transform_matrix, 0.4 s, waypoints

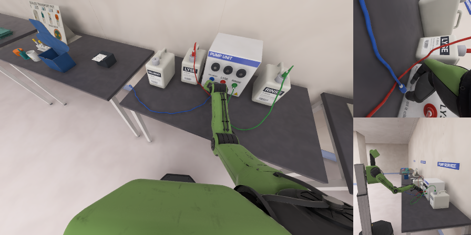R 732 -206 38, 48 -56 -67, 69 72 -10, 13, tips 15 27 125, 15 67 125, 7 44 75, -10 40 66. Base. Head 4 58. Camera 119 5 627, 53 4 -85, 7 -100 0
matrix: -0.538 0.692 0.482 0.732 0.419 0.715 -0.560 -0.206 -0.732 -0.099 -0.674 0.038; gripper: 0.013; thumb: 0.015 0.027 0.125; index: 0.015 0.067 0.125; middle: 0.007 0.044 0.075; ring: -0.010 0.040 0.066
base: 0.000 0.000 0.000
head: 0.071 1.010

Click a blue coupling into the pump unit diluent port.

matrix: -0.475 0.731 0.489 0.729 0.487 0.682 -0.547 -0.212 -0.733 -0.022 -0.680 0.016; gripper: 0.014; thumb: 0.015 0.027 0.124
